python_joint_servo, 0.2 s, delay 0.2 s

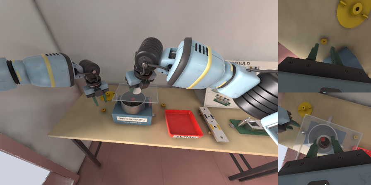R joints 127 13 -80 89 -105 82 -133, 587 33 199, 40 22 -89, 49 -87 1, 41. L joints 140 34 -119 80 -72 75 77, 605 244 82, 0 0 -100, 60 -80 0, 39. Torso joints 335. Base. Head 2 39. Camera 223 5 467, 78 3 -63, 4 -100 0
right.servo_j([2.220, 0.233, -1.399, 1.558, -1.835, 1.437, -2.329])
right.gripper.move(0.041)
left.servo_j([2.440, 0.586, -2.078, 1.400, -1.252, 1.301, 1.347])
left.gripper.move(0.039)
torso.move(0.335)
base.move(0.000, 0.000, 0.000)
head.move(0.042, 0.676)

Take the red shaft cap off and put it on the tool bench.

right.servo_j([2.247, 0.489, -1.375, 1.778, -1.779, 1.474, -2.302])
right.gripper.move(0.032)
left.servo_j([2.523, 0.543, -1.995, 1.366, -1.195, 1.447, 1.066])
